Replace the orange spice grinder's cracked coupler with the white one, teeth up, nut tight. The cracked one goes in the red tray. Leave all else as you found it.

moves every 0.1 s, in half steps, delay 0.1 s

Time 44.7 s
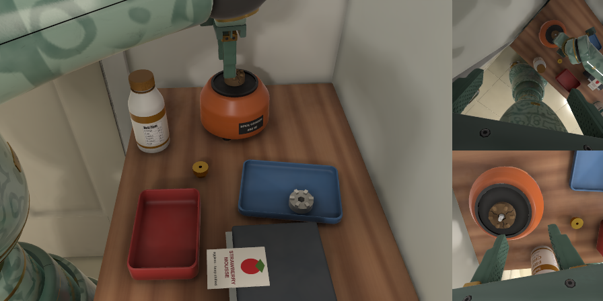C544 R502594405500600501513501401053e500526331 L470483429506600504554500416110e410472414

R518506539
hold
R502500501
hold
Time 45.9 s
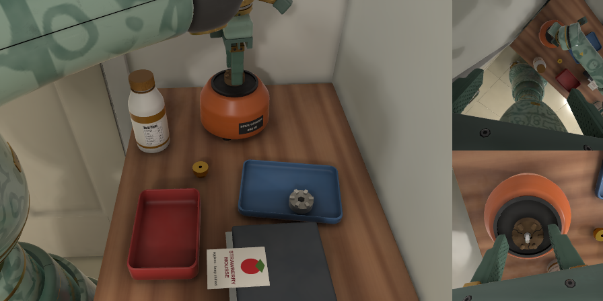C544 R505605412500600501513501401053e494535342 L470483429506600504554500416110e410472414

R498506499
hold
hold
R500498500500500500484
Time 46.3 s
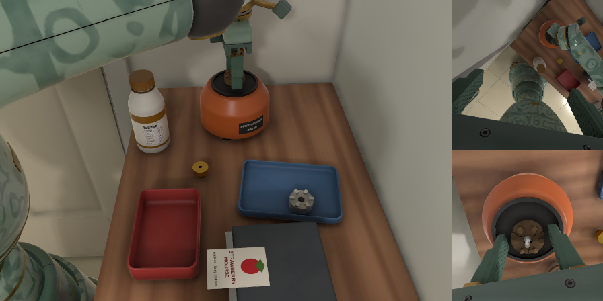C544 R504607412500600501513501401053e494536342 L470483429506600504554500416110e410472414

hold
hold
hold
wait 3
R501484498
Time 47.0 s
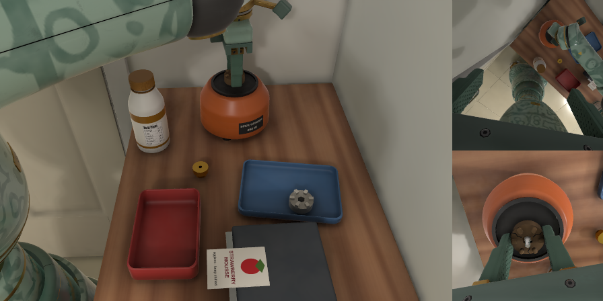C544 R505607412500600501513501401039e494536342 L470483429506600504554500416110e410472414

R501464498
R498452499
R497452496
R491456475
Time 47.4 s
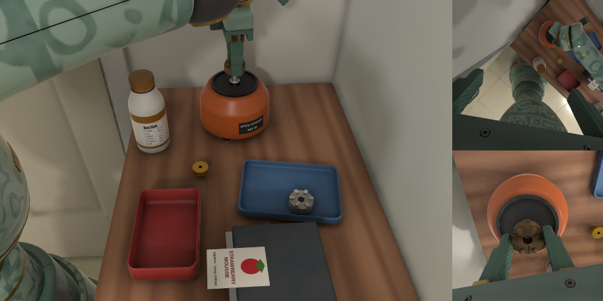C544 R505599412500600501513501401039e494532341 L470483429506600504554500416110e410472414

R480462447
R470482419
R463506402
R460524395e541508409
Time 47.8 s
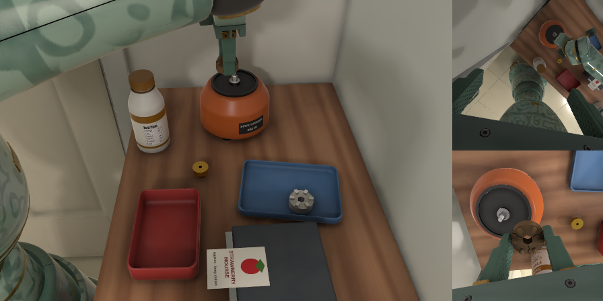C544 R500594400501600501513501401039e501525331 L470483429506600504554500416110e410472414

R460534395
R461540398
R461542398
R460542400
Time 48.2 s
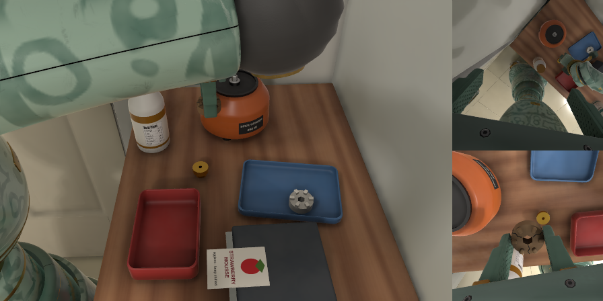C544 R492601378501600501513501401039e508527312 L470484429506600504554500416110e410471414

R461544398
R463544399
R462544401
R463544404499500502500
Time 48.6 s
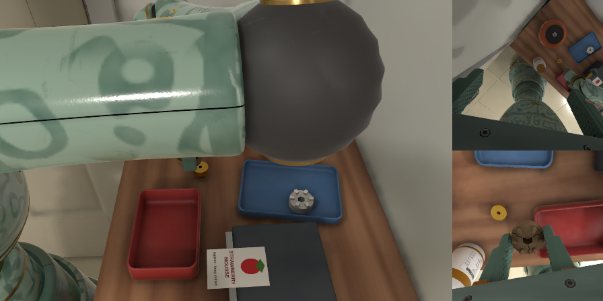C544 R485611357501600501513501401039e510532296 L470483429506600504554500416110e410471414

R464544409
R470548428
R480550451
R491534475
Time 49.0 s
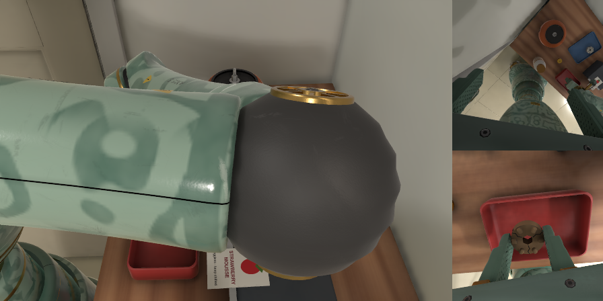C544 R478621340501600501513501401039e510537282 L470483428506600504554500416110e410471414

R496514491
hold
hold
hold
R500502500
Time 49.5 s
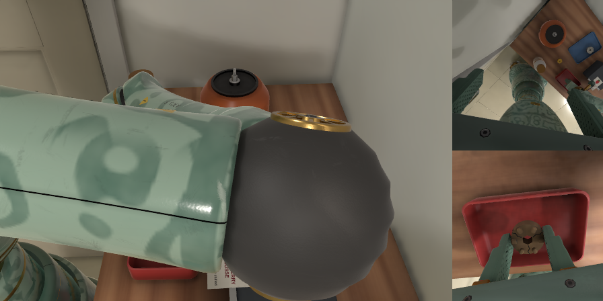C544 R477624338501600501513501401039e509540280 L470483429506600504554500416110e410471414

R500506500
R500510500
R500510500
R498510499
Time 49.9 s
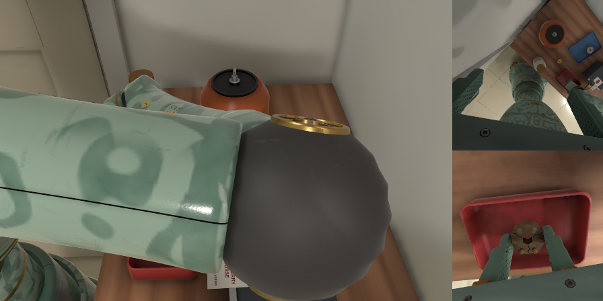C544 R477626338501600501513500401039e509541281 L470483429506600504554500416110e410471414

R498510499
R500510500
R500510500
R498510499
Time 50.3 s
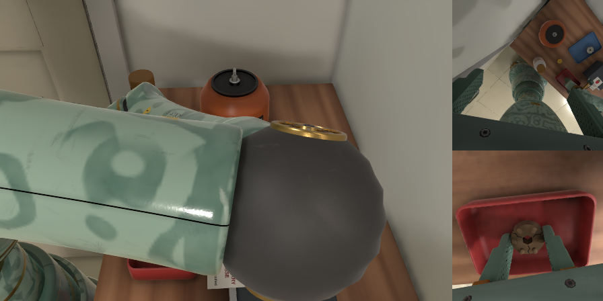C544 R477628338501600501513501401039e509542281 L470483429506600504554500416110e410471414

R498510499
R500510500
R500510500
R498510499
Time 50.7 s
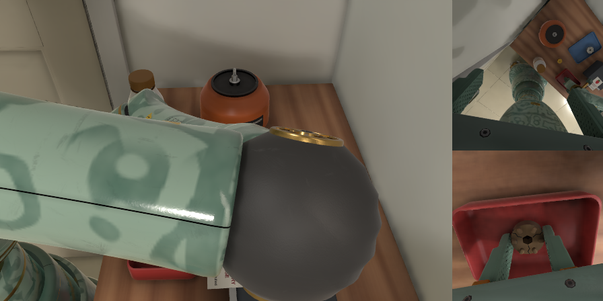C544 R477630338501600501513500401039e509544282 L470483429506600504554500416110e410471414

R498510499
R500510500
R500500500
hold
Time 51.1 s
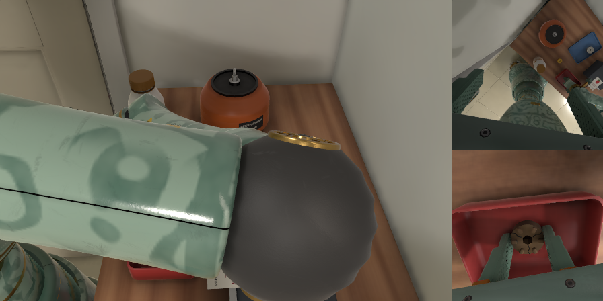C544 R477632338501600501513500401039e509545282 L470483428506600504554500416110e410471414

hold
hold
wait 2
R500500500500500500512
hold
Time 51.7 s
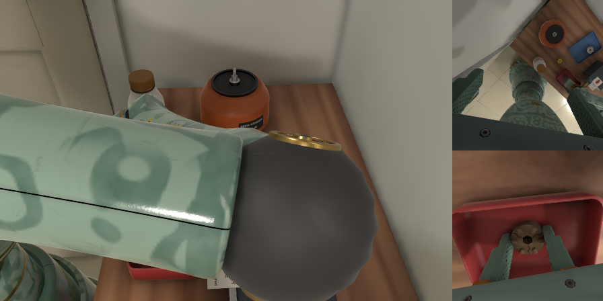C544 R477632338501600501513500401039e509545282 L470483429506600504554500416110e410471414

R498498499
R498480499
R500458500500502500500
R504438502500520500500
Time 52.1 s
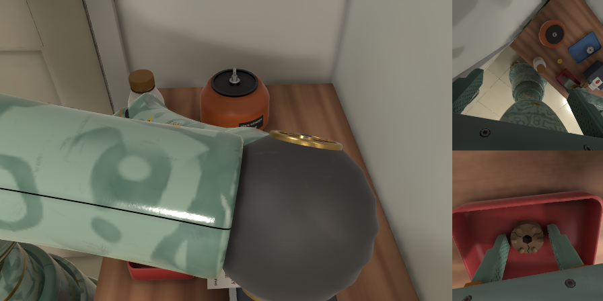C544 R477630338501600501513500401051e509544282 L470483429506600504554500416110e410472414

R508426502500542500500
R526418507500564500500
R547416513500578500500
R575438521498586499500
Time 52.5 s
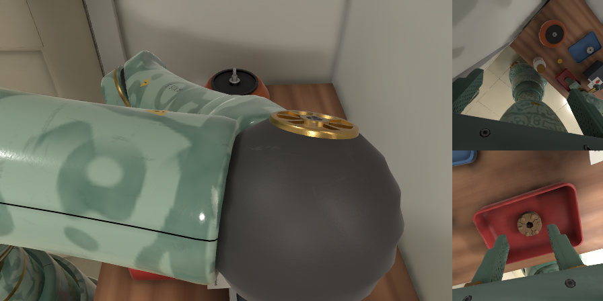C544 R480615339501600501486501401051e509537277 L470483429506600504554500416110e410471414

R596468528498588499500
R608488532500586500500
R610498531500586500500
R609504528499586497500
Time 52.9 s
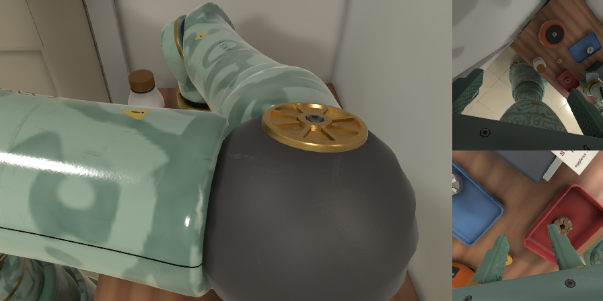C544 R498607344500600500430500428051e508535275 L470483429506600504554500416110e410471414

R607512529499586497500
R601528528501586498500
R591550525501584498500
R571562519499576497500
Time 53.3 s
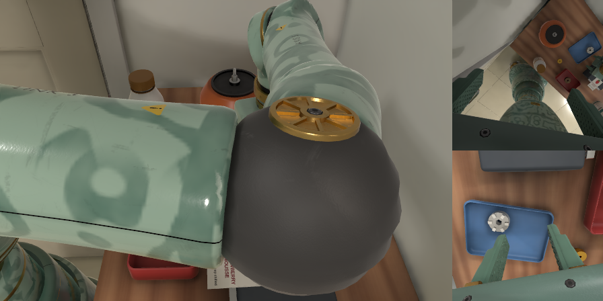C544 R520609350499600500401499484051e509539281 L470483429506600504554500416110e410471414

R550566513500564496500
R526546507500540496500
R508520502501516498500
hold
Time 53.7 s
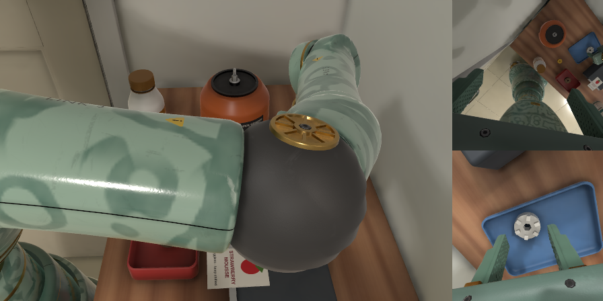C544 R532621353500600499404500529051e509547288 L470484429506600504554500416110e410472414

hold
hold
hold
R499520502
